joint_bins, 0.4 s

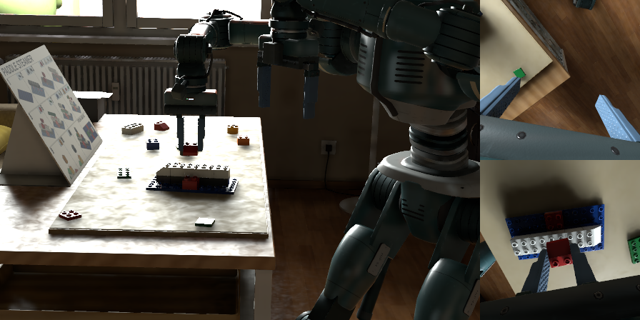R joints 86 66 -89 114 -93 88 -4, 408 -297 105, 0 0 -100, 78 -62 0, 30. L joints 101 22 -81 93 -79 102 -107, 444 57 255, 0 0 -100, 0 100 0, 110. Torso joints 380. Base. Camera 1360 1111 520, -59 -77 -25, -79 61 2

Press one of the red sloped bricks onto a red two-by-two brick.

121 109 127 115 124 122 147 0 128 128 128 128 128 128 128 255 128 128 128 128
